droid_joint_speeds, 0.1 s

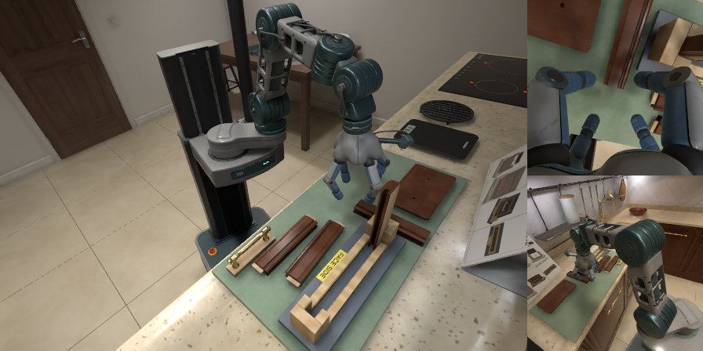R joints -58 60 13 96 -5 64 105, 557 141 1029, 13 4 -99, -21 -98 -6, 78, tips 0 -49 158, 48 0 157, 0 48 157, -48 0 158. Torso joints 588. Base. Camera 899 -276 1500, -70 34 -63, 50 86 -9

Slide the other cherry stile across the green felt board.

[0.05, -0.22, 0.28, -0.26, 0.29, 0.33, 0.61, 0.51, 0.000, 0.000, 0.000, 0.000, 0.000, 0.000, 0.000, 0.000, 0.000, 0.000, 0.000, 0.000, 0.000, 0.000, 0.000, 0.00]
